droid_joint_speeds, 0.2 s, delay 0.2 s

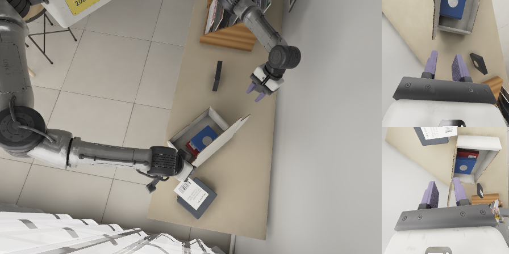R joints 85 30 -106 75 99 -49 -57, 647 -136 1057, 18 34 -92, -96 -12 -24, 34. L joints 48 30 -37 73 70 -92 -66, 613 232 1044, -1 -43 -90, -100 2 0, 34. Torso joints 503. Camera 759 -246 1891, -23 24 -94, 67 74 3

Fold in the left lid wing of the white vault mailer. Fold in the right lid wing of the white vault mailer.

[-0.26, -0.12, 0.17, -0.40, 0.34, -0.23, -0.14, 0.63, 0.08, -0.25, -0.08, -0.43, -0.10, 0.19, -0.15, 0.64, 0.000]
